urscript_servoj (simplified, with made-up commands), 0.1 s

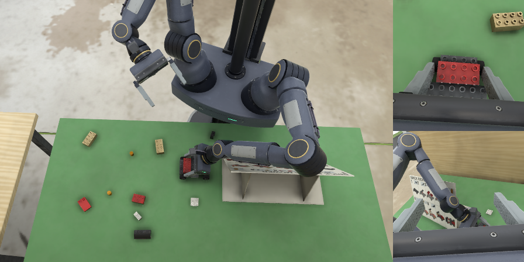R joints 19 -20 -5 135 58 65 79, 317 -151 438, 48 81 -34, 79 -56 -25, 110. L joints 11 71 27 117 30 -21 75, 392 -53 52, 21 -56 -80, -94 -35 0, 75. Torso joints 573. Base. Camera 769 94 1214, -42 -13 -90, -36 93 3
right: servoj([0.3326, -0.3573, -0.0828, 2.3593, 1.0046, 1.1363, 1.3845])
right: rq_move(0)
left: servoj([0.1919, 1.2399, 0.4782, 2.0491, 0.5182, -0.3653, 1.3062])
left: rq_move(82)
set_torso([0.573])
set_base([0.000, 0.000, 0.0000])

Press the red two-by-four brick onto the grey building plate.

right: servoj([0.3327, -0.3577, -0.0833, 2.3603, 1.0046, 1.1363, 1.3835])
set_base([0.000, 0.000, -0.0001])
